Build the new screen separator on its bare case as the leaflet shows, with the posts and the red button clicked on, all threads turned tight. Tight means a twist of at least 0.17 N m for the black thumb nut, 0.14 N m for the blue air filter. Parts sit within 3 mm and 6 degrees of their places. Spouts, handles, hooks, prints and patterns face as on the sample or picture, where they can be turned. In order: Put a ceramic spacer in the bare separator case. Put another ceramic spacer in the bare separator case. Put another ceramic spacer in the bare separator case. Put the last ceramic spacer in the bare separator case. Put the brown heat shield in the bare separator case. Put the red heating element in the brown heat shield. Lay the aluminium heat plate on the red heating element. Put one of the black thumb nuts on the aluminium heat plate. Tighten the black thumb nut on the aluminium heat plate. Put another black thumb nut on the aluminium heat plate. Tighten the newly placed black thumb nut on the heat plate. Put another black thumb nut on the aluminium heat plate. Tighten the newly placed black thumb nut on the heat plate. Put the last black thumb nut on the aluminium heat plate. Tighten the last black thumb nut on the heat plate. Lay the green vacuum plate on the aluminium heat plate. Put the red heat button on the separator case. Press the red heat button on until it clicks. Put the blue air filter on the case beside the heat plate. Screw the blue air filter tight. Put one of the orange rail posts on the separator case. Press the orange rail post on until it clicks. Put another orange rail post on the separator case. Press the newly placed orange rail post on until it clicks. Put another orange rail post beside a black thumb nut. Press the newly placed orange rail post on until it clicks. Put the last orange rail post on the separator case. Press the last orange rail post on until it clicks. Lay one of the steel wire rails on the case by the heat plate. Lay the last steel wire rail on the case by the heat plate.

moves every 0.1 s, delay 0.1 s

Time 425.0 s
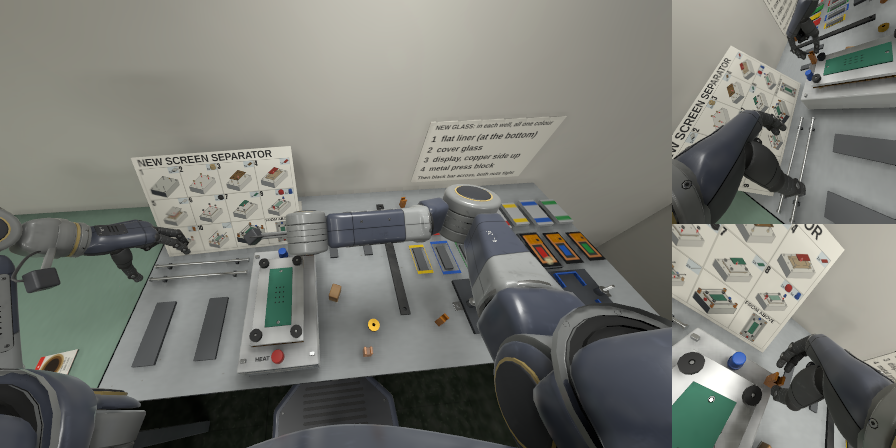C551 R482628330499600500491500600028t515525624i524568625m506568625r490540566l478539559e563582317 L403614310500600500431500428086t515504625i523403626m507403625r490460566l478461560e389606231 E494552

R501503499
hold
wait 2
Rt500506500i500496500m500495500
hold
Ri500496500m500495500
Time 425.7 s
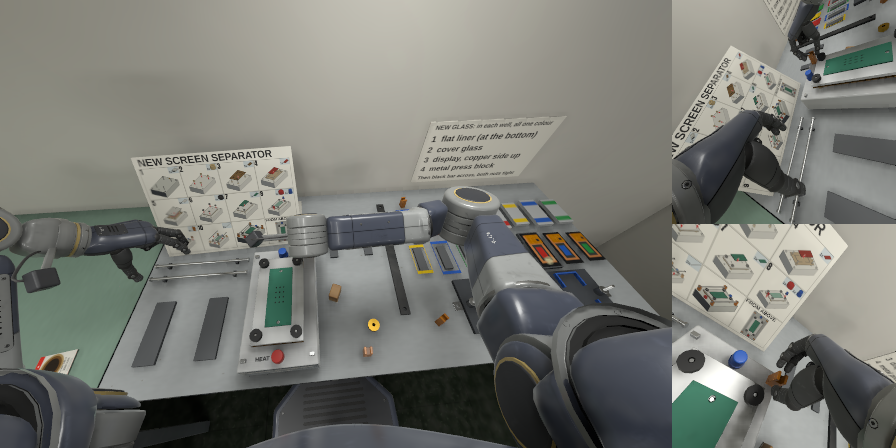C551 R482630330499600500490500600026t515526624i524567625m506567625r490540566l478539559e563583317 L403614310500600500431500428086t515504625i523403626m507403625r490460566l478461560e389606231 E494552

Rt500504500i500496500m500495500
Rt500504500i500496500m500495500
Rt500499500i500496500m500495500
Rt500499500i500495500m500496500
Rm500500499
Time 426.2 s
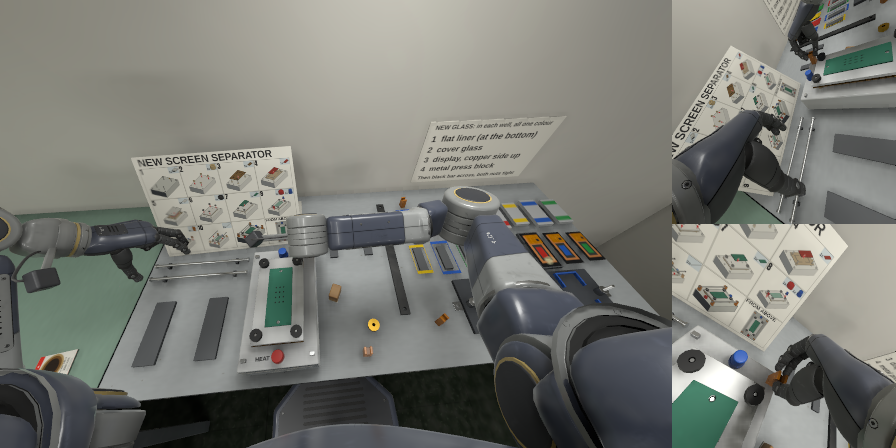C551 R482630330499600500490500600013t515532625i524560625m506559626r490540566l478539559e563583317 L403614310500600500431500428086t515504625i523403626m507403625r490460566l478461560e389606231 E494552

Rt500506499i499500500m500498499r500500499
Rr500500497l501500498
R501499499i500500499
R502497500i500498499r500500497l501500498
R501496500m500497499r500501498l500501498
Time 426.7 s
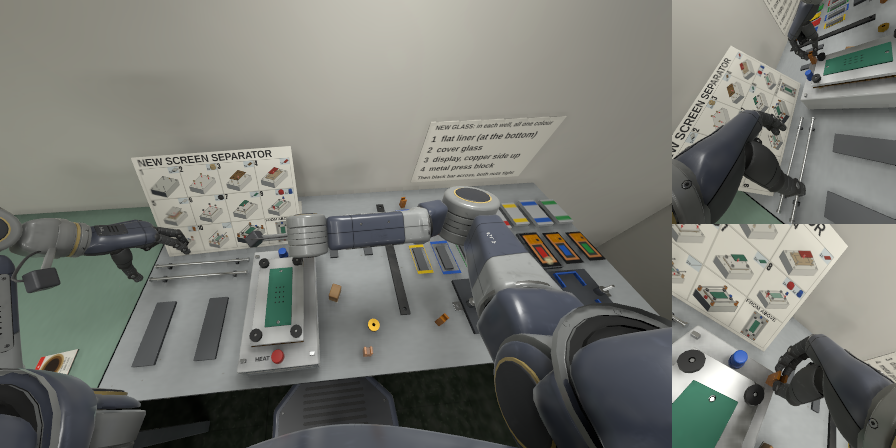C551 R482630331499600500490500600012t515533625i524559625m506559626r490540563l479539557e563583317 L403614310500600500431500428086t515504625i523403626m507403625r490460566l478461560e389606231 E494552

R501496499
R501496499
hold
hold
hold
Rt500502499i500499500m500499499
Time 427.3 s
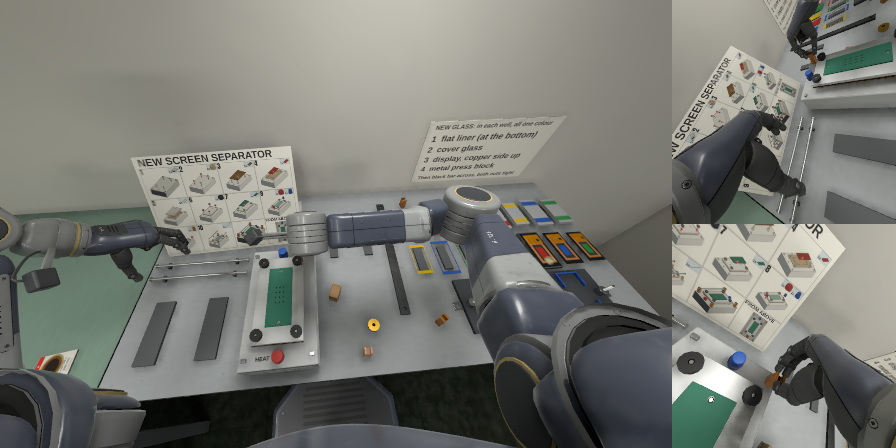C551 R482629330499600500491500600011t515533625i524559625m506558626r490541562l479540556e563583317 L403614309500600500431500428086t515504625i523403626m507403625r490460566l478461560e389606231 E494552

R501498499t500499500i500499500m500499500
R502495500t500498500i500502500m500502500
R505493501500502500500t500497500i500503500m500503500e501495501
R511492506500505500500t500496500i500505500m500505500e506494501
R518492512500509501500t500493500i500508500m500509500r500500501l500500501e512497499
R526494518500513502500t500490500i500512500m500513500r500500502l500500502e518499497
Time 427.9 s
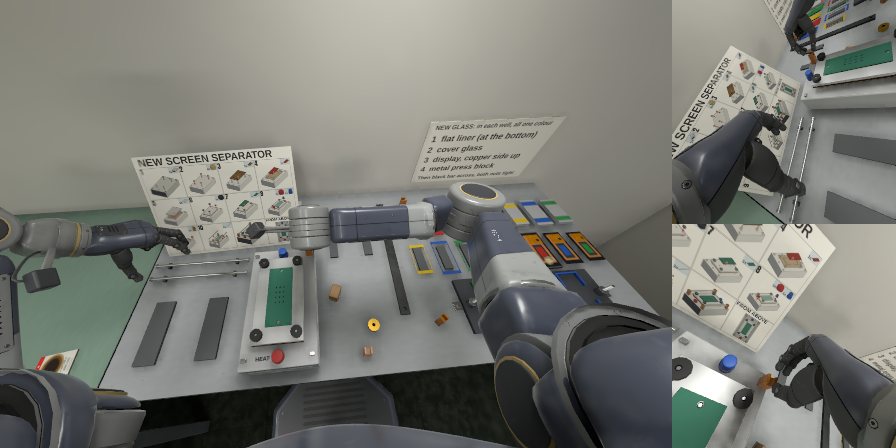C551 R485626333499600501496499600019t515528625i524563625m507563626r490541562l479540556e564581318 L403614310500600500431500428086t515504625i523403626m507403625r490460566l478461560e389606231 E494552

R531498521500515502500l500499503
R534502523500517502500r500500502
R535504524500518502500i500502500r500500502
R535505525501518502500e519502493
R536506525501518502500r500499501l501500501
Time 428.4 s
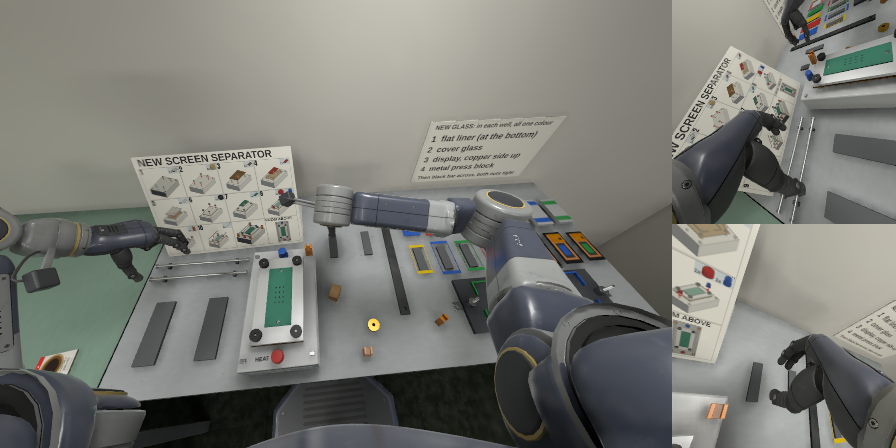C551 R502626345495600501526500596040t515519625i524574625m507574626r490541565l478539559e575583314 L403614310500600500431500428086t515504625i523403626m507403625r490460566l478461560e389606231 E494552

R536505525501518502500
R537505525501518502500
R536505525501518501500e512502494
R535506524501518501500e509501495
R535505524502518501500e508502495
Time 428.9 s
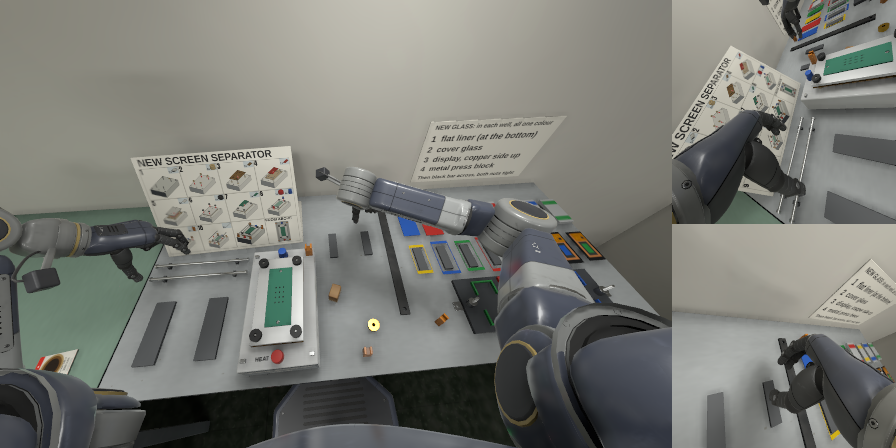C551 R521629360493600505557500582040t515519625i524574625m507574626r490540566l479539560e583585310 L403614309500600500431500428086t515504625i523403626m507403625r490460566l478461560e388606231 E494552

R535505524502518502500e506502496
R535505525502518502500e504502497
R536505525502518501500e502501499
R536505525502518501500e499500501
R535505524502518501500e497500502
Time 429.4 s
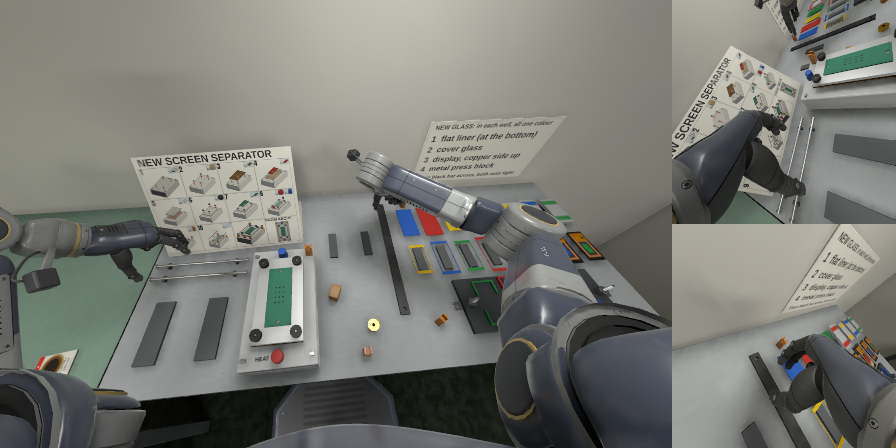C551 R541633374493599510582500558040t515519625i524574625m507574626r490540566l479539560e587585308 L403614309500600500431500428086t515504625i523403626m507403625r490460566l478461560e388606231 E494552

R534505524502518501500e495499503
R533505524502517501500e492498505
R531506522502516500500e491498505
R528508518502514500500e490500505
R520509513502510500500e491501504
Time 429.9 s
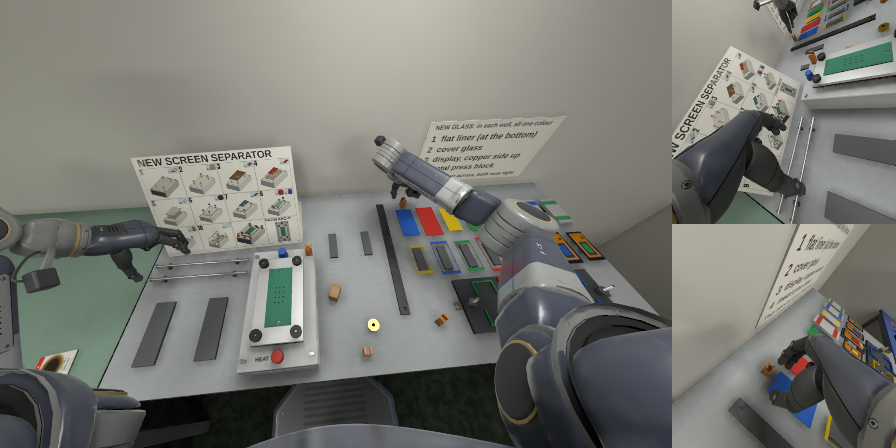C551 R559636388495599515596500528040t515519625i524574625m507574626r490540566l479539560e584585310 L403614309500600500431500428086t515504625i523403626m507403625r490460566l478461560e388606230 E494552

R514509509501507500500
R507507504501504500500
R502504500
R500502499
hold
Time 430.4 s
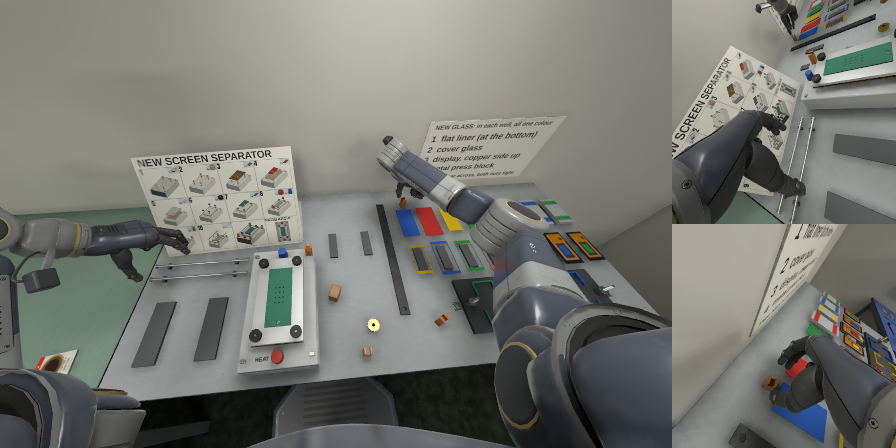C551 R564640391496599517598500519040t515519625i524574625m507574626r490540566l479539560e581586311 L403614309500600500431500428086t515504625i523403626m507403625r490460566l478461560e389606230 E494552

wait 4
R500499498
hold
hold
hold
R501503500t500506500i500496500m500494500
R501508500
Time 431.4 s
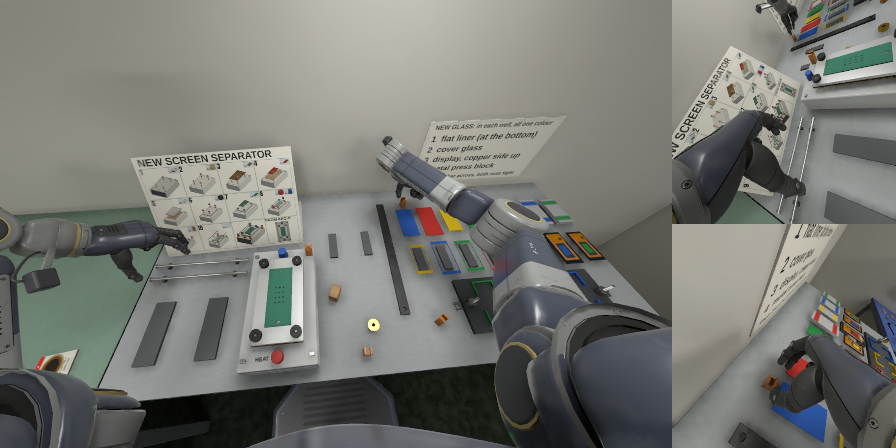C551 R563640391496599517598500520040t515519625i524574625m507574626r490540566l479539560e581586311 L403614309500600500431500428086t515504625i523403626m507403625r490460566l478461560e388606230 E494552

R501513501t500506500i500496500m500494500
R500515501t500505500i500496500m500494500
R500512501t500505500i500496500m500494500
R500506500500500500500t500505500i500496500m500494500
R501502499t500505500i500496501m500494500
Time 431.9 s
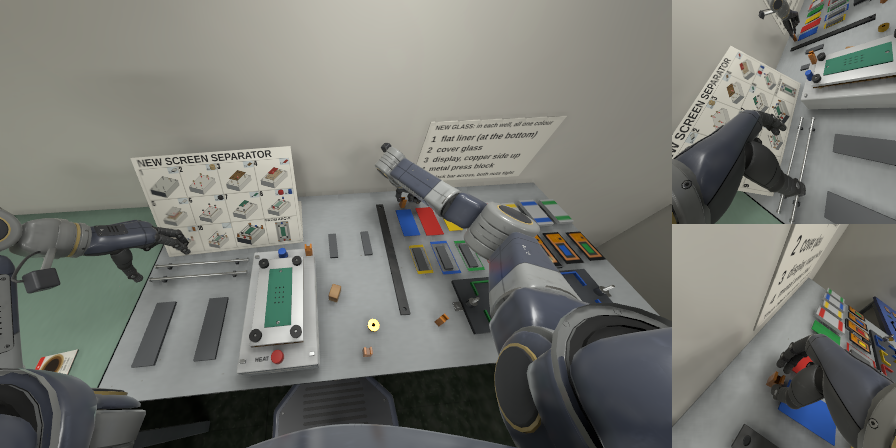C551 R563647392496599517598500520023t515528625i524567625m507565626r490540566l479539560e579589311 L403614309500600500431500428086t515504625i523403626m507403625r490460566l478461560e388606230 E494552

Rt500505500i500496501m500494500
Rt500505500i500494500m500495500
Rt500501499i500492499m500499499
Rt500504499i500497499m500497499
Rt501511496i499496498m499494497r500500498l500500498
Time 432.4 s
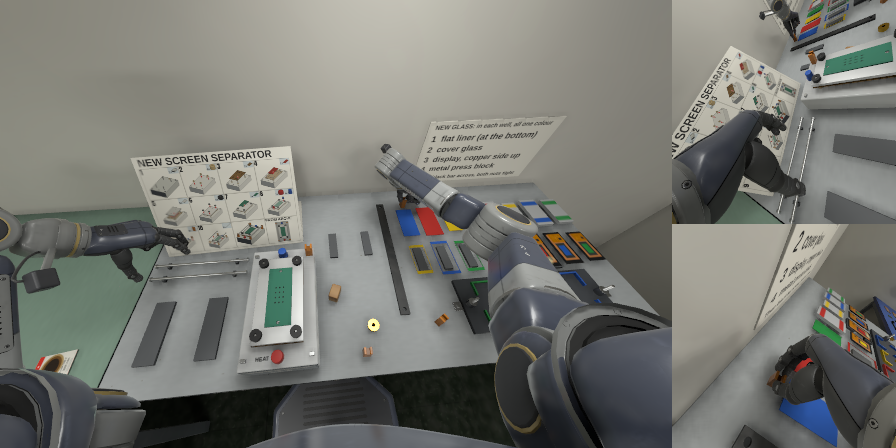C551 R564647392496599517598500520012t515532625i524560626m507559626r490540566l479539560e579589311 L403614309500600500431500428086t515504625i523403626m507403625r490460566l478461560e389606230 E494552

Rt501518494i499495497m499491496r500500497
R500496499t501518494i499493498m499491496l500500497
R498491498500499500500t501514495i499494498m500492496r500500497
R494482495500497500500t500511497i499496499m500493497r500500497l501500498
R488474492500495500500r500500497l501501498e507490501
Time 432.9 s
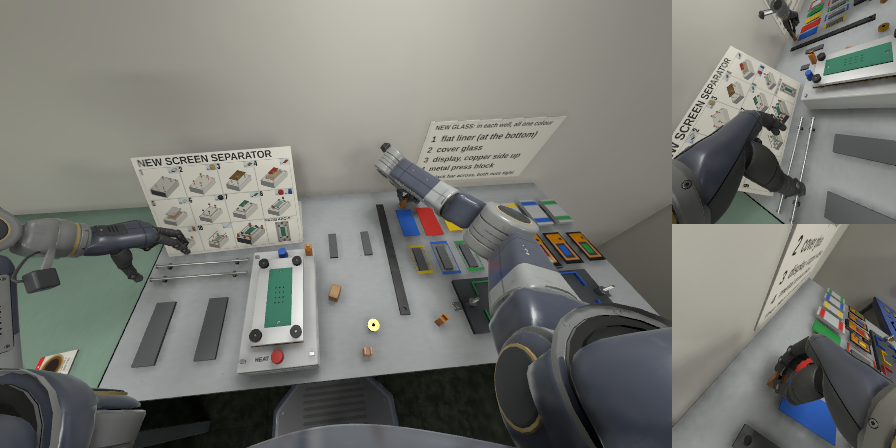C551 R563646392496599517598500520009t516535624i524559625m506558626r490540563l479539557e579588311 L403614309500600500431500428086t515504625i523403626m507403625r490460566l478461560e388606230 E494552

R478471486500492500500r500500497l501501498e508489501
R469473481500489500500l500500498e506493500
R462479477500486500500t501512496r500501497l500500498e503497500
R457485475500484500500t501514495i499495498m499492496l500500498e499499501
R455490474500483500500t501516495i499494498m499491496e495501502
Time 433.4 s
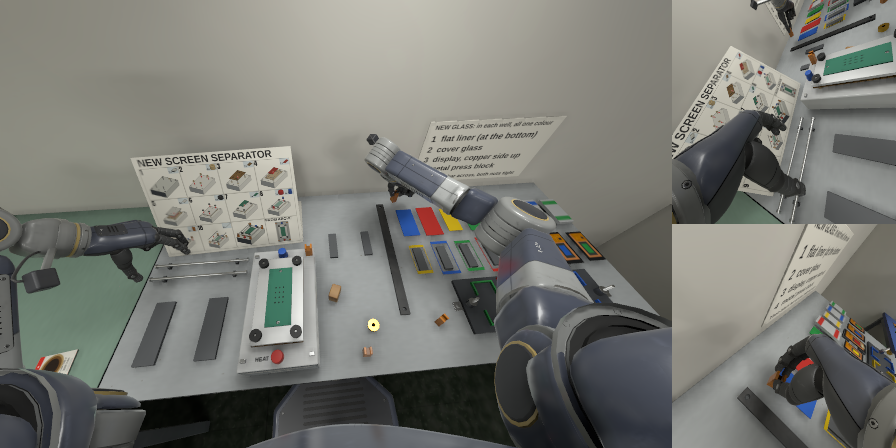C551 R549632384494599516593500537009t515534624i523559625m507558626r491540558l479540553e583584310 L403614309500600500431500428086t515504625i523403626m507403625r490460566l478461560e388606230 E494552

R454493473499483501500i499493498r499501499l500501499e493501503
R454493473499483501500t500513495i499494498m499492496l500501499e491500504
R454493473500483500500t500511497i499496499m499493497r499501499e488500505
R454493473500483500500r500502499l500501499e485499506
R454493473500483500500e483499507
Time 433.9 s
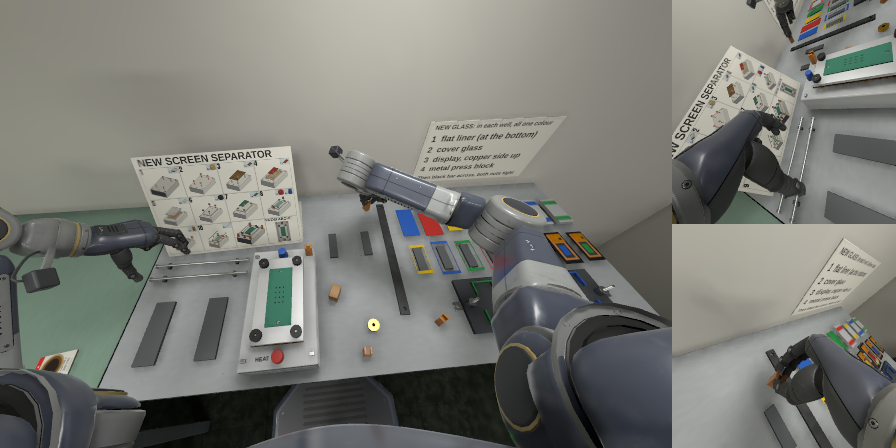C551 R523628370489599513576500565009t515535624i523559625m506558625r490542556l478541552e579585312 L403614309500600500431500428086t515504625i523403626m507403625r490460566l478461560e388606231 E494552

R454493473500483500500t500511496e481498507
R454493473500483501500e479497507
R454493474500483501500e477497507
R455493474500483500500e475497507
R455492473500483500500e474496506
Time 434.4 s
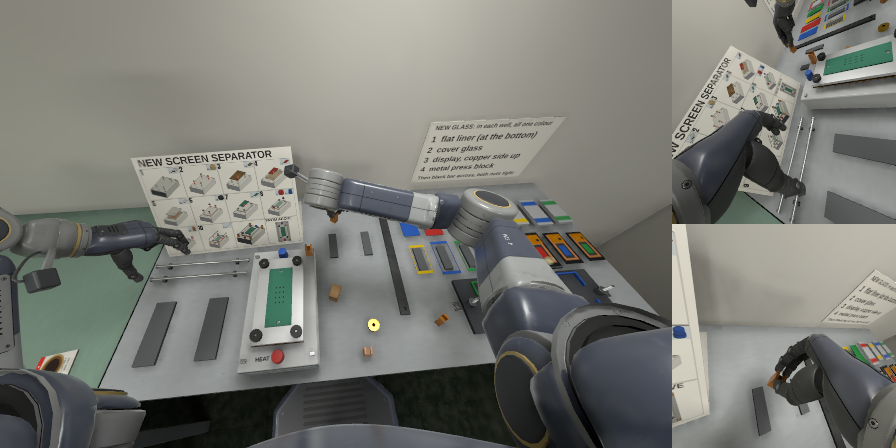C551 R497624355485599509551500586009t515535624i523559625m506558625r490543556l478542551e568583316 L403615309500600500431500428086t515504625i523403626m507403625r490460566l478461560e389606231 E494552

R454493473499482501500e472495505
R454493473499482501500e471494504
R455493474500483500500e470494503
R455494474500483500500e468495501
R455497474500483501500e469497499
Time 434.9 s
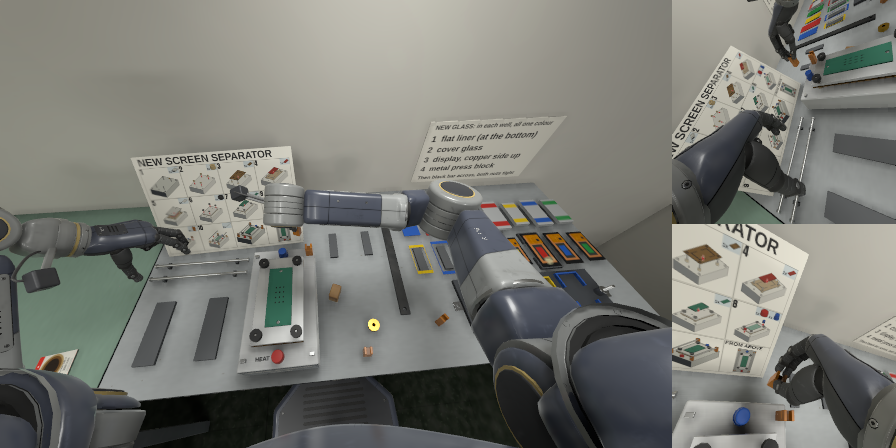C551 R472621340484599503521500598009t515535624i523559625m506558625r490543556l478542551e552580319 L403614309500600500431500428086t515504625i523403626m507403625r490460566l478461560e389606231 E494552

R457502475500484501500e471499497
R462506478500486501500t499512497i500495498e474500496
R472509483500489501500
R483510488500493500500t500513496i499494498m500492496
R492508494t500512496i499496499m500493497
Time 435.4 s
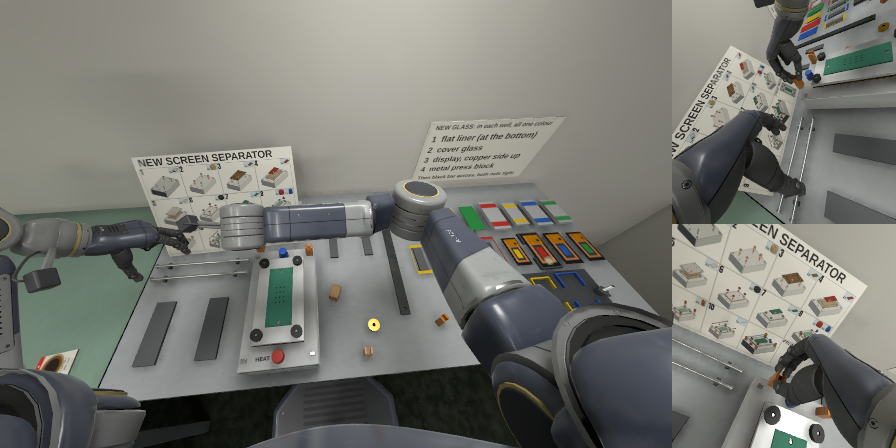C551 R450623328483599498493501600009t515534624i524558625m506558625r490543556l478542551e538580317 L403615310500600500431500428086t515504625i523403626m507403625r490460566l478461560e389606231 E494552

R498505498500499501500t500511496
hold
hold
R501499499
hold
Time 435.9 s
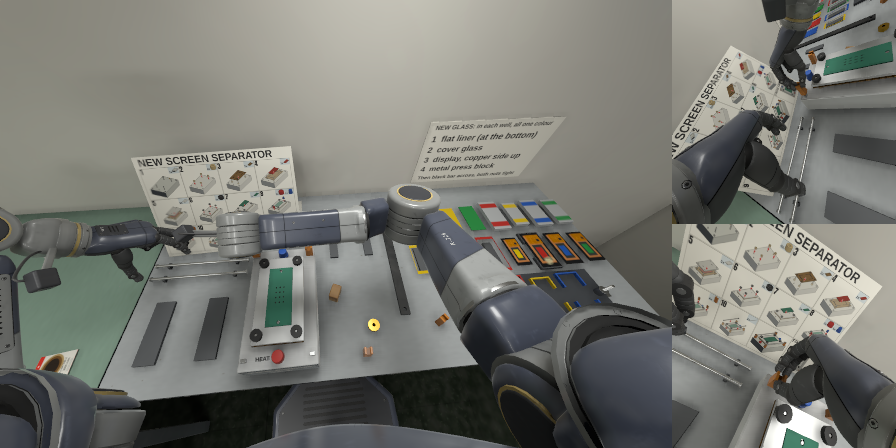C551 R447625327483598498490501599009t515534624i523559625m506558626r490543556l478542551e536581317 L403615310500600500431500428086t515504625i523403626m507403625r490460566l478461560e389606231 E494552

R501499499501500500500
R501501499502499500500
R500503499502499500500
R500505499502499500500
R501506499
R501506499501500500500
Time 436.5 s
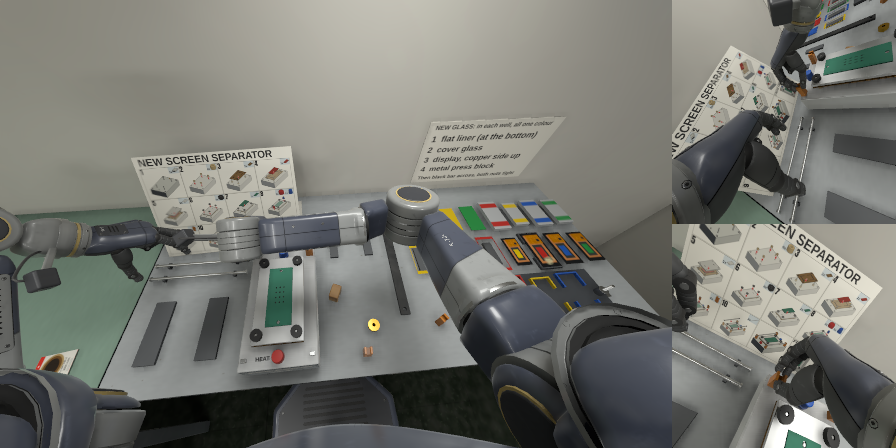C551 R447627327483599500489498599009t515534624i523559625m506558626r490543556l478542551e536582316 L403615310500600500431500428086t515504625i523403626m507403625r490460566l478461560e389606231 E494552

R501506499
hold
hold
Rt501513496m500492496
Rt500511497m500493497
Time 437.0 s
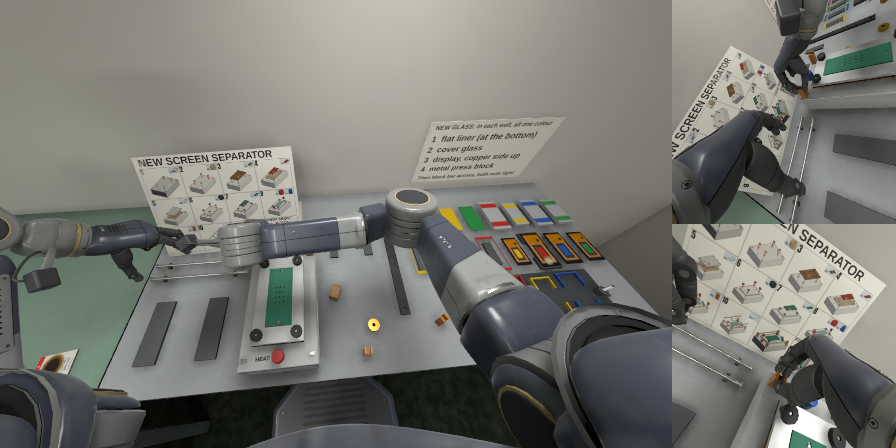C551 R447629327483599501489497599009t515534624i523559625m506558625r490543556l478542551e536583316 L403615310500600500431500428086t515504625i523403626m507403625r490460566l478461560e389606231 E494552

Rt500508498i500497499m500495498
Rt500503499i500499499m499498499
Rt500499500i500501500m499501500
R501499499t500498500i500502500m500502500
R501498499500500499500t500497500i500504500m500503500
R500494499500500495500t500496500i500505500m500504500
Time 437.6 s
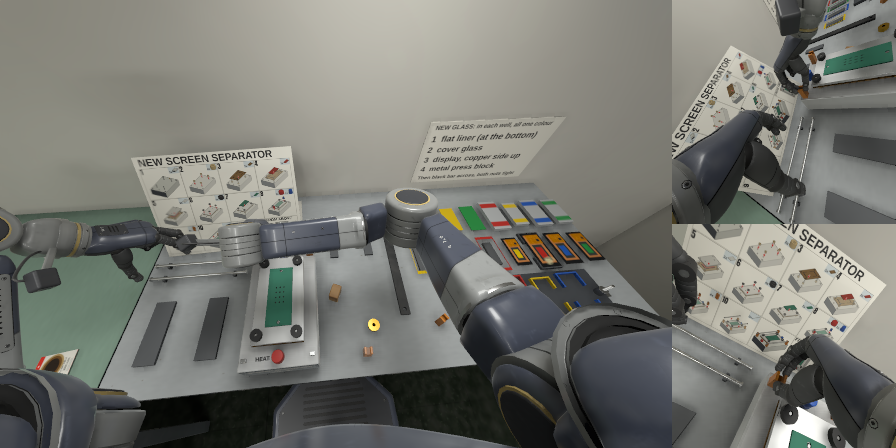C551 R447629327484599501489497599013t515532624i523560625m506560626r490543556l478542551e536583316 L403615310500600500431500428086t515504625i523403626m507403625r490460566l478461560e389606231 E494552

R499490499500500492500t500495500i500505500m500507500r500498504l500498504
R499487498500500490500r500499504l500499503e481483499
R499487498500500490500m500503500r500498507l501498505e482481499
R500491498500500493500i500501501r500499504l500500503e487490498
Rr500500503l500500503e496498499
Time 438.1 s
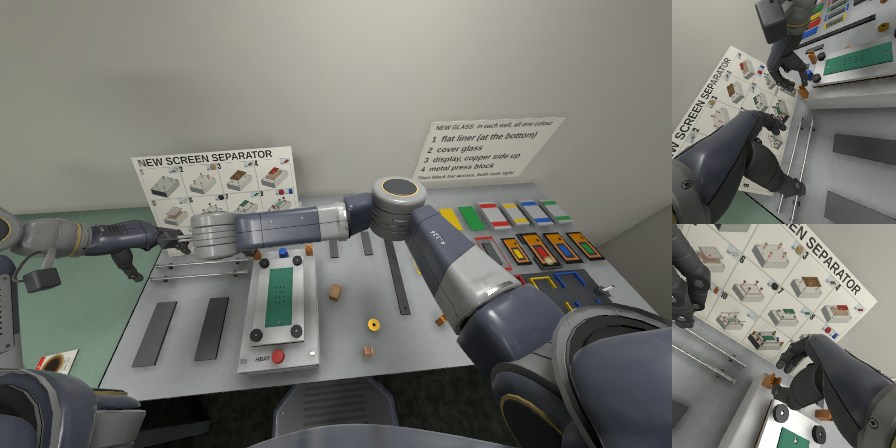C551 R447624327499600501488499599024t515527624i523566625m506567626r490541562l478540555e529576316 L403615310500600500431500428086t515504625i523403626m507403625r490460566l478461560e389606231 E494552

Ri500501500r500500502l500500502
Rr500500502
Rt500504500i500494500m500495500r500499503l501499502
R501500499t500510500i500492500m500494500
Rt500505500i500495500m500494500
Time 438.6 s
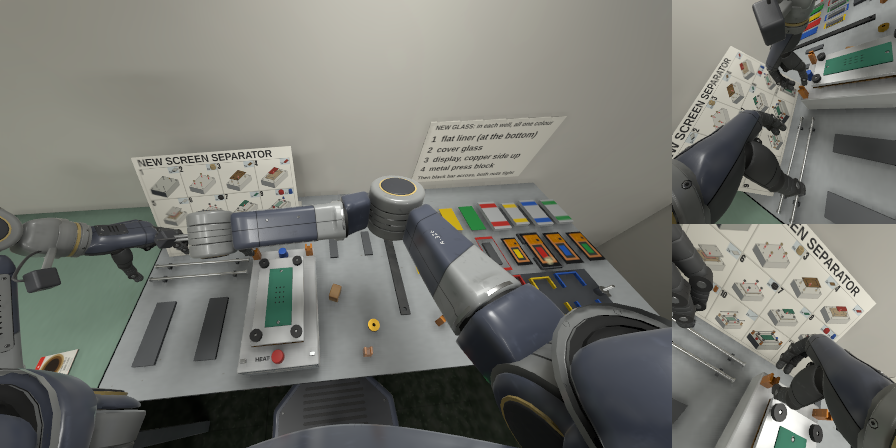C551 R447624326500600501488499599023t515528624i524566626m506566626r490540565l478540558e527576315 L403614310500600500431500428086t515504625i523403626m507403625r490460566l478461560e389606231 E494552

R501500499t500504500i500495500m500494500
R501500499t501503499i500497499m500497499
Rt502519493i498490496m500491495r500501498l500500499
R501500499t501504499i500497499m500497499r500500499l500500501
Rt501513495i499493498m499492497r500500498l500500499
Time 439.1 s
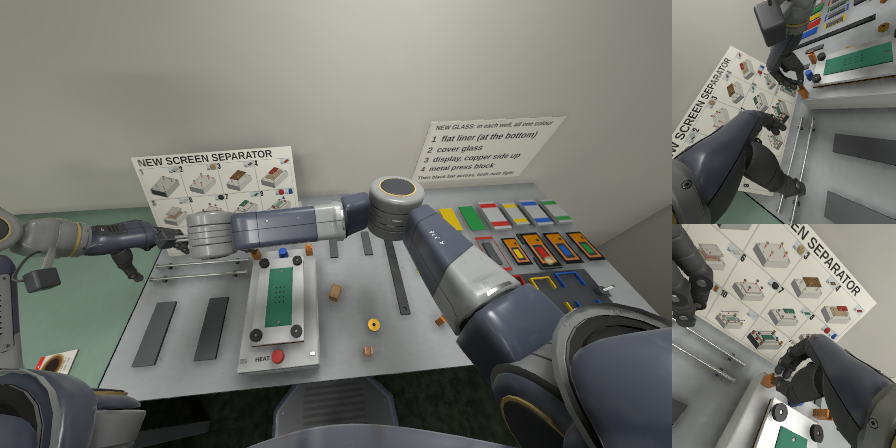C551 R447624326500600501488499599000t516543621i523554623m506554623r490540565l479539559e527576315 L403614310500600500431500428086t515504625i523403626m507403625r490460566l478461560e389606231 E494552

R501500499t502514494i499492497m499493497r500500497l501500497
R501500499t499494503i501503502m500504502r500500501l500500501
R501501499t500494502i500502501m501503502r500500501l500500501
R501503499t499492503i500503501m501505502r500500502
R502504499
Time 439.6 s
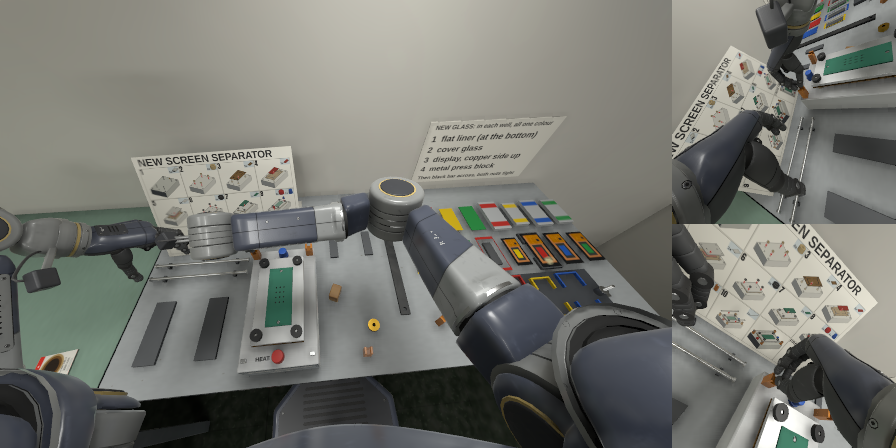C551 R447625326500600501488499599000t515540623i523555625m506555624r490540565l479539559e527576315 L403614310500600500431500428086t515504625i523403626m507403625r490460566l478461560e389606231 E494552

R502505499t500498501
R501506499
R501506499
R501507499
R501509499m500500501
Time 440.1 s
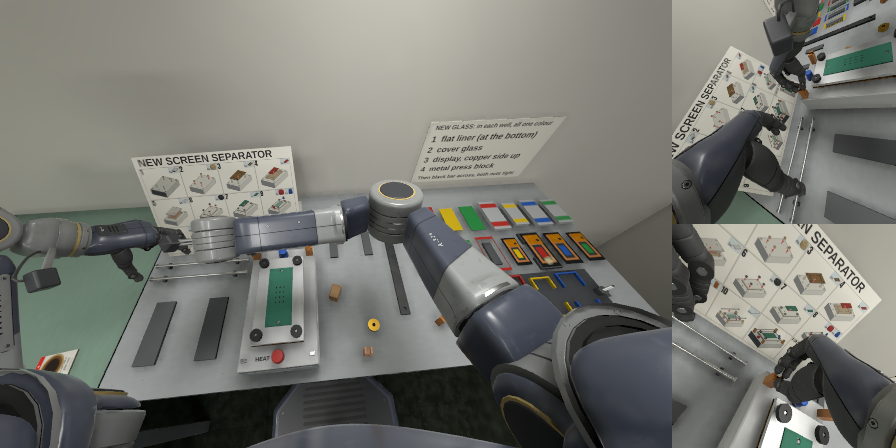C551 R447627327500600501488499599005t515537624i523556625m506557625r490540565l479539559e527578315 L403614310500600500431500428086t515504625i523403626m507403625r490460566l478461560e389606231 E494552

R501511498i501501501
R501513498
R502514497
R502513498
Ri499497499
